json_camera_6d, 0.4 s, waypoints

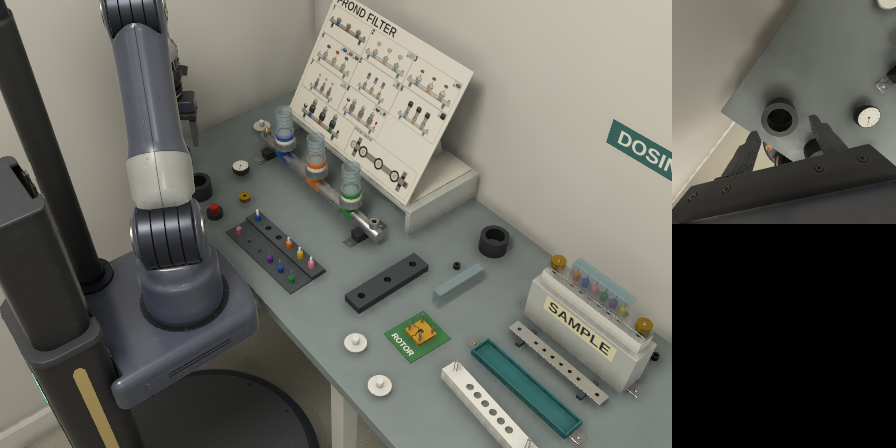R -360 -187 1637, 2 71 70, 100 -7 5, 71. Base. Camera 1892, -1 -71 -70
{"arm": {"position": [-0.360, -0.187, 1.637], "rotation": [-0.088, -0.698, 0.710, 0.996, -0.073, 0.051], "gripper": 0.071}, "base": [0.000, 0.000, 0.000]}

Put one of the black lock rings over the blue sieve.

{"arm": {"position": [-0.365, -0.185, 1.645], "rotation": [-0.131, -0.695, 0.707, 0.991, -0.098, 0.088], "gripper": 0.071}, "base": [0.000, 0.000, 0.000]}
